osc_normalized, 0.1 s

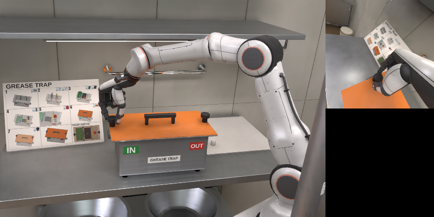R 718 234 223, 0 1 -100, 95 30 0, 20, tips 21 38 177, 22 94 178, 9 63 98, -14 59 88, -31 57 79. Base. Camera -352 786 761, 74 -55 -38, -58 -81 5

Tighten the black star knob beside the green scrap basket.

[0.000, 0.000, 0.000, 0.000, 0.000, 0.000, 0.65, -0.040, 0.006, 0.000, 0.042, -0.003, 0.001, 0.000, 0.000, 0.000, 0.000, 0.000, 0.000, 0.000, 0.000, 0.000, 0.000, 0.000, 0.000]
